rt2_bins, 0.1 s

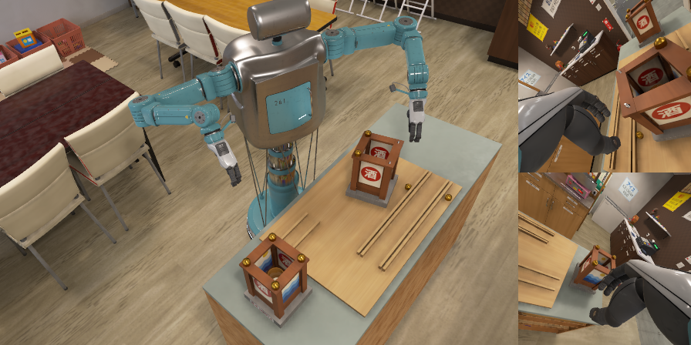R 401 -360 1155, 0 0 -100, 100 0 0, 35, tips 15 22 124, 24 72 125, 7 71 125. L 458 348 1062, 5 3 -100, -87 49 -3, 40, tips 15 -19 124, 24 -75 125, 6 -74 125. Base. Camera 1278 -567 2101, -65 22 -73, 42 90 -10

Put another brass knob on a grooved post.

0 128 128 128 128 128 128 163 128 128 128 128 128 128 128 128 128 133 127 118 129 127 114 148 128 128 128 128 128 128 128 128 128 128 128 128
